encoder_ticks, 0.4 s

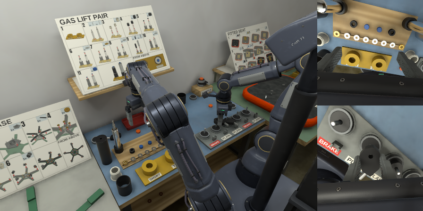R joints -7 0 6 123 -22 63 -14, 315 -204 839, 0 0 -100, 61 -79 0, 35. L joints -20 22 -1 76 -19 89 20, 474 161 963, 0 0 -100, 0 -100 0, 110. Torso joints 333. Base. Camera -136 539 1507, 65 -51 -56, -63 -77 -4
1963,2046,2112,3450,1798,2770,1892,35,1824,2301,2036,2909,1836,3059,2278,110,333,0,0,2048

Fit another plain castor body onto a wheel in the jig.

1965,2052,2110,3459,1793,2753,1896,26,1824,2301,2036,2909,1836,3059,2278,110,333,0,0,2048
